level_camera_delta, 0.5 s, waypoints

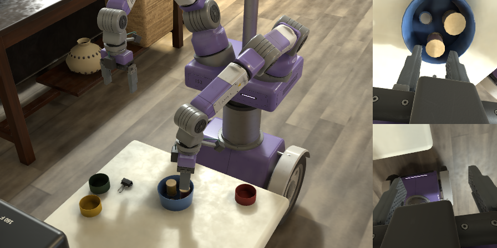R -236 825 1335, 0 100 0, -85 0 52, 94. L -28 977 1036, -10 100 2, 9 -1 100, 38. Camera 1059, -1 60 80, 100 2 0

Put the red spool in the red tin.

R500500500 L490534502500502501500
